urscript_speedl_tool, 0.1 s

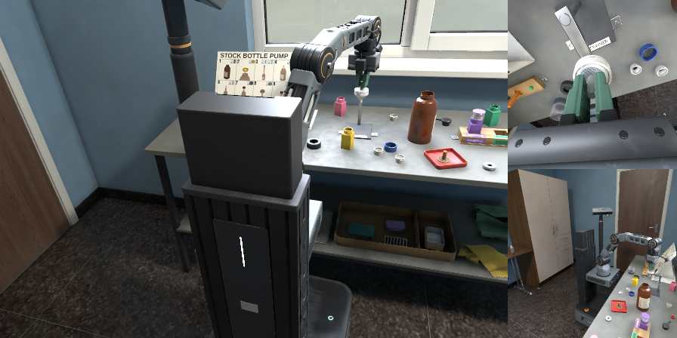R 348 478 1266, 0 100 0, 86 0 -52, 11. Base. Camera 682, -4 54 84, 100 7 0

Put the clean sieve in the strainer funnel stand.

speedl(in_tool([0.000, 0.000, 0.000, 0.00, 0.00, 0.00]), a=5)
rq_move(255)
set_base([0.000, 0.000, 0.00])
